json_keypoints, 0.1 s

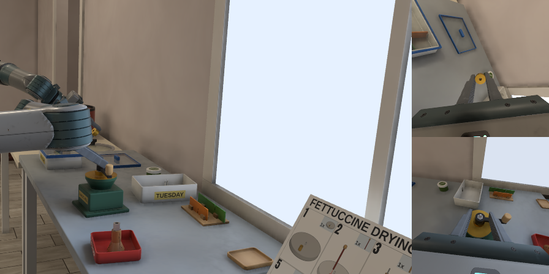R 617 60 154, 82 9 -57, 11 -99 0, 50. L 632 393 186, 75 21 -63, 66 -19 73, 29. Base. Camera 437 -1352 514, 34 92 -18, 94 -33 7
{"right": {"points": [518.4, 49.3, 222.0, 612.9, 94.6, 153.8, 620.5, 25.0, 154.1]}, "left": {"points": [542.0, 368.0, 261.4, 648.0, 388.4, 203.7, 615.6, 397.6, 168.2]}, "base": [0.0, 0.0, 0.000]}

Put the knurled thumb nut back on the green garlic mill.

{"right": {"points": [502.9, 41.9, 252.0, 597.4, 87.3, 183.9, 605.0, 17.7, 184.2]}, "left": {"points": [549.9, 330.1, 275.6, 638.4, 352.5, 197.1, 623.7, 355.4, 183.9]}, "base": [0.1, 0.0, 0.000]}
